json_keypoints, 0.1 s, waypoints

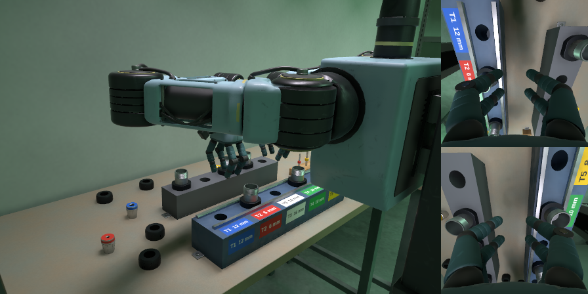R 424 -160 157, -1 0 -100, -100 -1 1, 36, tips 19 -26 131, 19 26 131, -19 26 131, -19 -26 131. L 405 69 165, 0 0 -100, 100 1 0, 36, tips 19 26 131, 19 -26 131, -19 -26 131, -19 26 131. Base. Camera -198 625 490, 71 -63 -31, -66 -75 2
{"right": {"points": [425.0, -159.0, 277.2, 451.5, -159.4, 156.9, 395.8, -159.7, 157.5], "thumb": [18.7, -26.3, 131.0], "index": [18.6, 25.7, 130.8], "middle": [-18.6, 26.3, 131.2], "ring": [-18.6, -25.7, 131.0]}, "left": {"points": [405.6, 68.9, 285.0, 432.9, 69.2, 164.9, 377.1, 68.9, 165.1], "thumb": [18.9, 25.9, 130.6], "index": [18.6, -26.0, 130.8], "middle": [-18.6, -25.9, 130.7], "ring": [-18.6, 25.9, 131.1]}, "base": [0.0, 0.0, 0.000]}

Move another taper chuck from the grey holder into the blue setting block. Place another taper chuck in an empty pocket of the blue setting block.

{"right": {"points": [513.7, -155.1, 277.3, 540.9, -154.1, 157.2, 486.1, -154.0, 157.3], "thumb": [18.6, -26.1, 131.1], "index": [18.6, 25.0, 130.5], "middle": [-18.6, 26.5, 131.1], "ring": [-18.6, -25.7, 130.8]}, "left": {"points": [489.4, 103.7, 284.9, 517.2, 104.2, 164.9, 461.4, 104.2, 164.9], "thumb": [18.9, 26.0, 130.5], "index": [18.6, -26.3, 130.7], "middle": [-18.6, -25.5, 130.7], "ring": [-18.6, 25.8, 131.1]}, "base": [-0.1, -0.2, 0.000]}
